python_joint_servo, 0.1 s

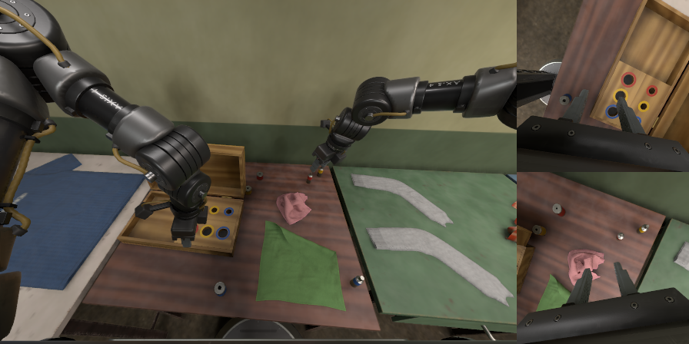R joints 115 31 -124 100 -53 8 -51, 601 -225 196, 24 14 -96, 50 -87 0, 40. L joints 119 12 -118 139 -67 11 125, 351 190 179, -2 24 -97, 100 9 0, 52. Torso joints 755. Base. Head 0 45. Camera 132 -1 634, 71 0 -71, 0 -100 0
right.servo_j([2.008, 0.536, -2.162, 1.738, -0.932, 0.141, -0.887])
right.gripper.move(0.040)
left.servo_j([2.068, 0.215, -2.065, 2.430, -1.167, 0.192, 2.174])
left.gripper.move(0.052)
torso.move(0.755)
base.move(0.000, 0.000, 0.000)
head.move(0.000, 0.784)

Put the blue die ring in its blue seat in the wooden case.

right.servo_j([1.938, 0.630, -2.158, 1.745, -0.789, -0.018, -0.980])
left.servo_j([1.969, 0.067, -2.061, 2.424, -1.156, 0.139, 2.373])
head.move(0.002, 0.785)
